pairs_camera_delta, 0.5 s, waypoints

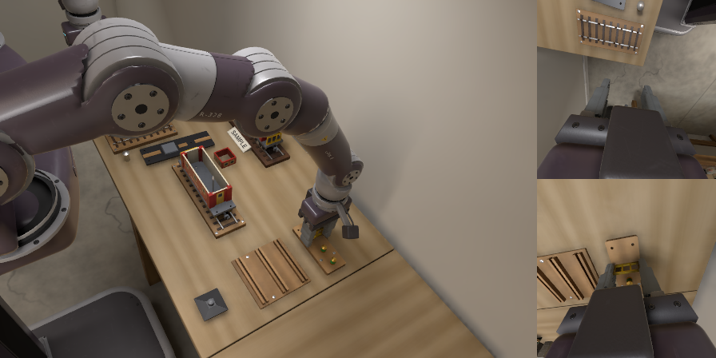R 104 122 892, -11 66 74, 84 -34 42, 43. L -403 -254 963, -10 66 74, -84 35 -42, 57. Base. Camera 1563, 10 -66 -75

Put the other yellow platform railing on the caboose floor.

R: position x=-12 y=-31 z=-29 rotation rx=+0.2 ry=+0.0 rz=+0.0 grip=-10 | L: position x=+0 y=+0 z=+0 rotation rx=+0.0 ry=+0.0 rz=+0.0 | base forward=+0 left=+0 turn_left=+0.0
